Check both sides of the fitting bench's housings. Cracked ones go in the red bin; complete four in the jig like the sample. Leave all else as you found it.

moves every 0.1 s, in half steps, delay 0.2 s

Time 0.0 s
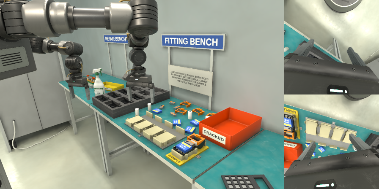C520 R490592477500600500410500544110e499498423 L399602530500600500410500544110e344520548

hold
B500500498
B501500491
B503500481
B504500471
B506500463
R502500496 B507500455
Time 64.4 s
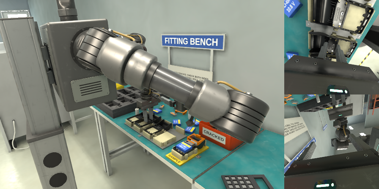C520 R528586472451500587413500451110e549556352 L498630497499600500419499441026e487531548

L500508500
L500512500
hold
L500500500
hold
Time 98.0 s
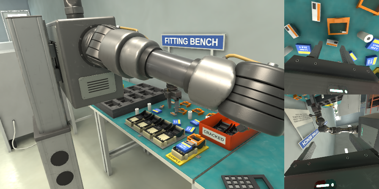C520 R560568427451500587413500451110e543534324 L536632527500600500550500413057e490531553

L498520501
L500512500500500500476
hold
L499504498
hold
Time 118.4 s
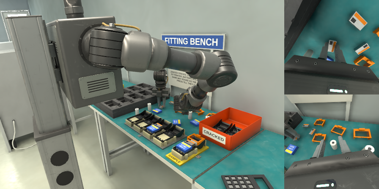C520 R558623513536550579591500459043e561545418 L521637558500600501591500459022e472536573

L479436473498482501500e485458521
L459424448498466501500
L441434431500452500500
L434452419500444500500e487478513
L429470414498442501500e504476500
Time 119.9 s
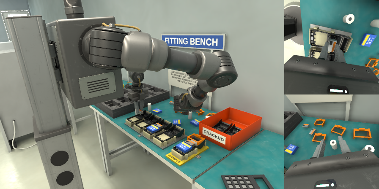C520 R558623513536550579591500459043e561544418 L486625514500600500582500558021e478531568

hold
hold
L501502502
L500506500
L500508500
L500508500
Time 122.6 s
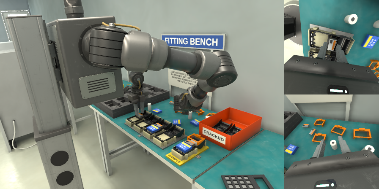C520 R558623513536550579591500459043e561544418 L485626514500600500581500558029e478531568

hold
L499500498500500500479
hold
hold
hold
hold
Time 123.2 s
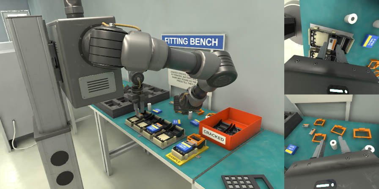C520 R558623513536550579591500459043e561544418 L485626514500600500581500558021e478531568

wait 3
L501502502
L501506502
L498510501
L498510501
hold
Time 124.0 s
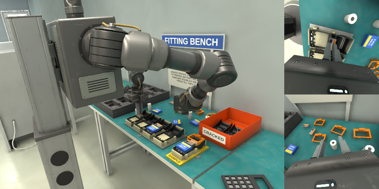C520 R558623513536550579591500459043e561544418 L486627514500600500581500558007e478532568

L500504500
L500506500
hold
L500508500
L500510500
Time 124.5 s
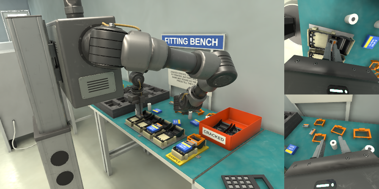C520 R558623513536550579591500459043e561544418 L485628514500600500581500558007e478533568

hold
L500512500
L500514500
L500516500
hold
L500518500
L500520500
L500522500
hold
L500522500
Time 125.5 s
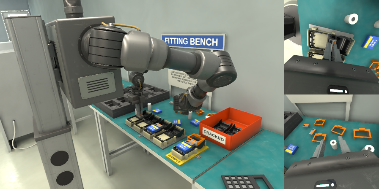C520 R558623513536550579591500459043e561545418 L485628514500600501582500558007e477533568

L500524500
hold
L500526500
hold
L500528500
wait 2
R504522502e495524491
R505542501e488548484
R504552500e483560480
R503548501e481554484
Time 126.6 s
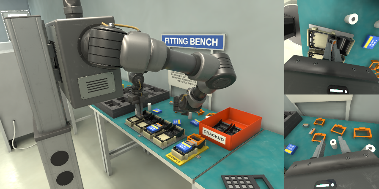C520 R558627513536550579591499459043e560549416 L485628514500600501582500558007e477533568

R501534502e484540486
R501518502500500500472e490524487
R503510501e495516489
Re498512489
hold
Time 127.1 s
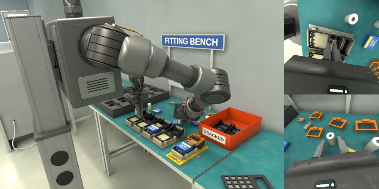C520 R558634513536550579591499458024e556559413 L485628514500600501582500558007e477533568

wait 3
R501504502498500501490
hold
hold
R501486502 L500512500
R500464500497502502500 L502496503
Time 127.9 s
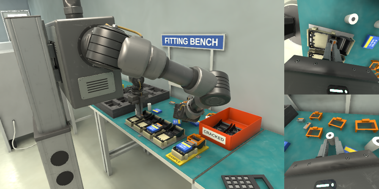C520 R558634513536550579591499458022e556560412 L485628514500600501582500558007e477533568

R496438493490516506500 L524478523498498501500
R486424485481528511500 L543464544500496500500
R483436480480532513500 L547472551499496498500
R485460483481528511500e491518501 L542492545500496500500e484478517
R486476485484528512500e472556503 L539502542500496500500e490486511
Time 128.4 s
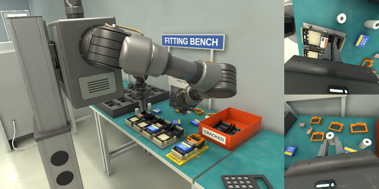C520 R556620510544560567583500445022e561552410 L493623522500600500580500560007e474527573

R486480485484528512500e451586511 L540502539
R491484485487522510500e450574521 L531502532500498500500
Re483514529 L516502518
R501500497e514456531
R499502498498502501500e531422542 L502500499
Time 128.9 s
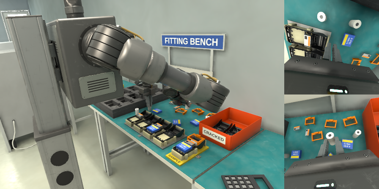C520 R553615507549571550571500430022e552566413 L501623530499600500579501561007e472525575

R502500499e526420543
Re517430539
Re515426540
R500500500500500500500e510424543
Re504424545
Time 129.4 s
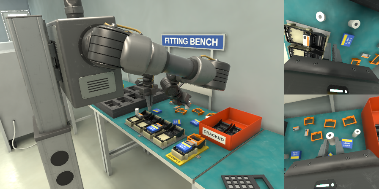C520 R553615507550571550571500429022e558546423 L501623530499600500579501561007e472525575

R496500498498504504500e494430551 L507500507500498500534
R485492488489520513500e475440569 L531504532
R475484475480538524500e461444582 L557508559500496500500
R470480467477552531500e455432584 L573512577500494500500
R464482464475560536500e456422574 L580514585502492499500
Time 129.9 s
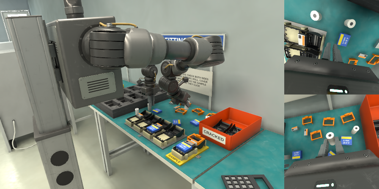C520 R550614504549579538561501421022e555529438 L507624537499600500578501563024e472525575

R458486462478562541500e462416556 L586514588501492497500
R454490463483562545500e477428528 L586514588501494497500
R451492466490562548500e502464496 L585516589502494499500
R451496469496562547500e523500472 L582518584500492500500
R450500472501562548500e541522452 L570514568
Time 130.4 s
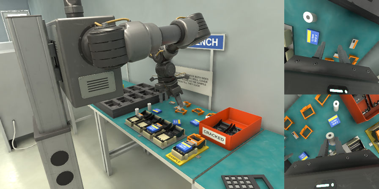C520 R540610495526596503510500400022e548511449 L529628560500600500574501568041e478527569

R448502473507562550500e548536433 L547510546502496499500
R449504477513562548500e553546418 L527504526
R450508479518560545500e553564402 L512504512
R452514483522560543500e547586389 L506502506
R456520485527562540500e537594381
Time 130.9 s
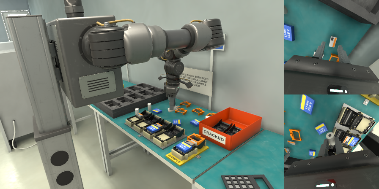C520 R527611488486599507455500411022e560521431 L541630571500600499571501570041e487532557

R461538486528556534500
R468558489528548527500
R479562492519534516500
R491556496509516506500
R498538501
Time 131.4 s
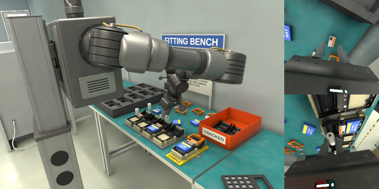C520 R518622485471587539420499440022e564546405 L541630571500600500571500570041e487532557

R498522501
R500510500
hold
hold
hold
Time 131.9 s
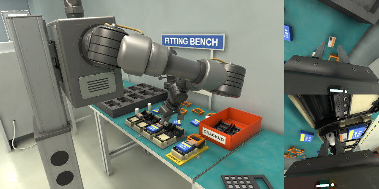C520 R518628485471587540419500441022e562551403 L541630571500600500571500570041e487532557

hold
R500502500
R500504500
R498508501
R498510501
R500512500
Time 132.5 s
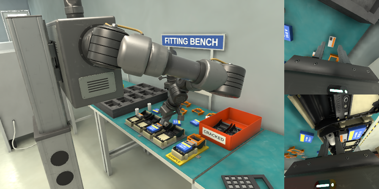C520 R517629485471587540419500441022e562551403 L541630571500600500571500570041e487532557

R502510499
R500508500
hold
hold
R499500498501498502510
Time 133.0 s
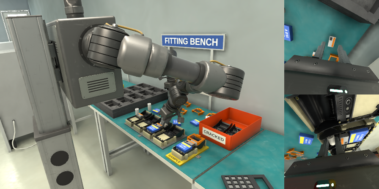C520 R518631485471587540419500441022e562553403 L541630571500600500571500570041e487532557

R499500498501498502503 L497512502
R500500500500500500500 L495522503
L496530500
L498528501
L500522500
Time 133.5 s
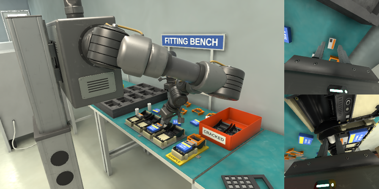C520 R517631485471587540419500441024e562553403 L540634571500600500571500570041e487535556

L500512500500498500474
L499506498
L500504500
hold
hold
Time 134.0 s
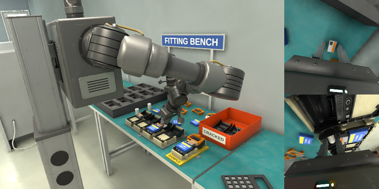C520 R517631485471587540419500441024e562553403 L540637571500600500571500571025e488538554

hold
hold
hold
L500500500500500500490
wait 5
R500482500 L499484498
R502460496 L497468488500502500500
R515434474495500496500e523442488 L492458449
R530420446490500492500e529422475 L485460406500504500500
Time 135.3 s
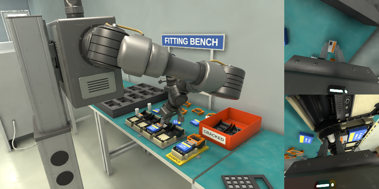C520 R518627485471587540419500441025e563550403 L540634570500600500571500570021e487535557

R548430414484500489500e529416456 L480464383500506500500
R561448392479500485500 L478472373500506500500
R568464381476500484500 L481478369498506501500e513484487
R570474380475500482500 L481482369498506501500e524486474
R572478376475500482500 L478484368498506501500
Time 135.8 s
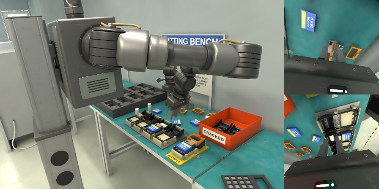C520 R530611463481594527419500441025e569531391 L535626541500600500574499567021e485528561

R570482377475500482500 L478486368498506501500
R567486379475500482500e497448438 L480486372498506501500
R563490389476500484500e498438450 L478490373501506502500
R551492415481500488500e495446468 L479492370500506500500
R533496442488500491500e496462482 L479494370500506500500e540498417
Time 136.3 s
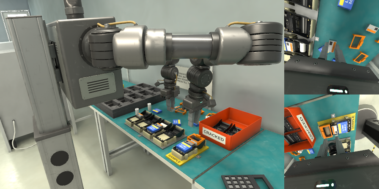C520 R548607432496600507419501441025e569517374 L530622507500600500578500563021e494527548

R518498468492498495500e498478492 L479496370498506501500e541488407
R508498486 L480498372498506501500e535494404
L478504375
L481510385500504500500
L488520423
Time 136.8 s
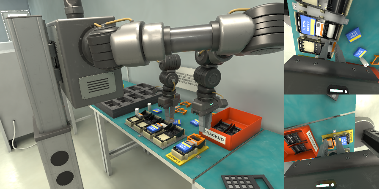C520 R553606423500600501419500441025e568511370 L524622473499600500581501559021e503528524

L494526464
L498522489
L500514500
hold
hold
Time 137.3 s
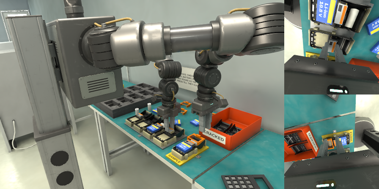C520 R553606423500600500420500441025e568512370 L522627462499600500581501558021e504533514

hold
L500502500500502500500
L500506500
L500508500
L500510500
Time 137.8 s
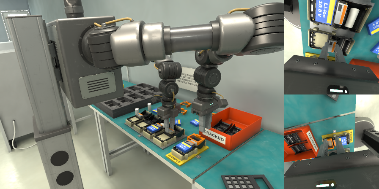C520 R553606423500600501420500441025e568512370 L522628462499600500582501558021e504533514

L500512500
L500512500
L500500500
hold
L500500500
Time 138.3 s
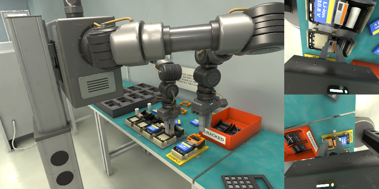C520 R553606423500600501420500441025e568512370 L522629462500600500582500557021e504534513

hold
hold
hold
L500500500500500500510
L500500500500502500508
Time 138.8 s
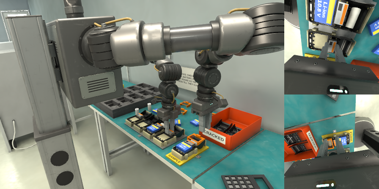C520 R553606423500600501420500441025e568512370 L522629462499600500582500558021e504534514

hold
hold
L500498500
L500490500
L500480500
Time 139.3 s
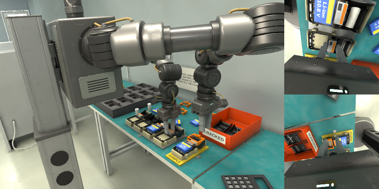C520 R553606423500600501420500441025e568512370 L522629462499600500582500557029e504534514

L500480500499498498500
hold
L501498502
L501500502502500499500
hold
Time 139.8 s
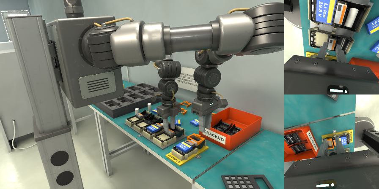C520 R553606423500600501420500441025e568512370 L522626462500600499582500557029e504532515

hold
L500498500500500500479
hold
L500500500
hold
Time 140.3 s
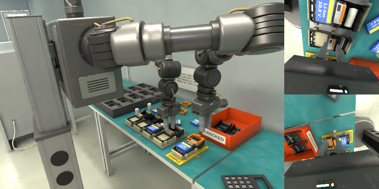C520 R553606423500600501420500441025e568512370 L523626462501600500582499557014e504532514

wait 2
L499502498
L499506498
L498510501499498503500
L498508501
L500506500500500500500
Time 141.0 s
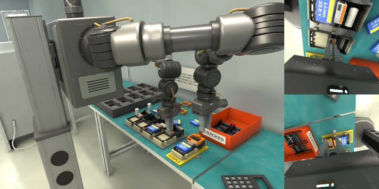C520 R553606423500600501420500441025e568512370 L522627462500600500582500558007e504533514

L500504500
L500504500
L500506500
L500508500
L500510500
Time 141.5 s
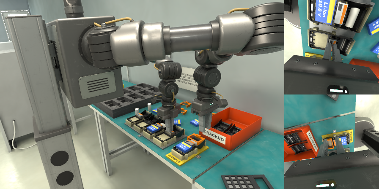C520 R553606423500600501420500441025e568512370 L522628462500600500581500558007e504533514

hold
L498512501
L498514501
L498516501
hold
L498518501
L498520501
L498522501
hold
L500522500
L500524500
hold
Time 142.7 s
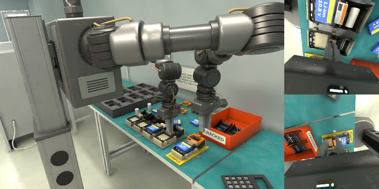C520 R552606423500600501420500441025e568512371 L522628462500600500581500558007e504534514

L500526500
hold
L500528500
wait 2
L500512500
L502494503500502500500
L516478523503518501500
L531464547505534504500
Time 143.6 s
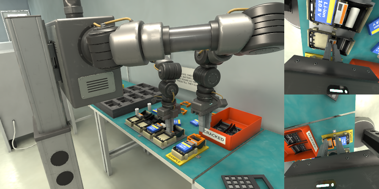C520 R553606423500600501419500441025e568512370 L523628462500600500582500558007e504534514

L545472566508548505500
L554490577509554504540e505458504
L559502581511558503540
L561504580510560501540
L558506579512560500540e499494505
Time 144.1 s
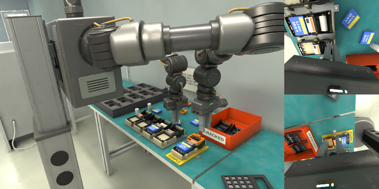C520 R553606423500600501420500441025e568511370 L535623479498600508598500519015e505523516

L559506581512560497540e499504510
L559510581512560497534e497514514
L562510579512560497500e495518515
L562510579511558495500e493524523
L561510577510558494500e489528532
